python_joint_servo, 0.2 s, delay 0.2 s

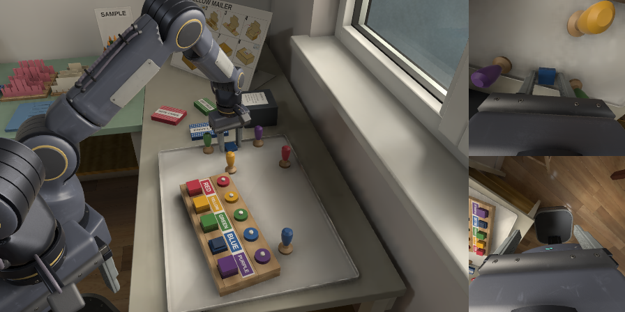R joints -58 35 -19 92 -4 68 43, 373 56 251, 0 0 -100, 0 -100 0, 110. L joints 61 37 -37 86 30 45 -131, 103 674 18, 0 0 -100, -43 -90 0, 44. Torso joints 483. Base. Camera 680 20 688, -50 59 -63, 77 64 -2
right.servo_j([-1.016, 0.604, -0.336, 1.611, -0.078, 1.188, 0.752])
right.gripper.move(0.110)
left.servo_j([1.059, 0.654, -0.638, 1.506, 0.518, 0.780, -2.292])
left.gripper.move(0.044)
torso.move(0.483)
base.move(0.000, 0.000, 0.000)

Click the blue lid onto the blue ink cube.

left.gripper.move(0.021)
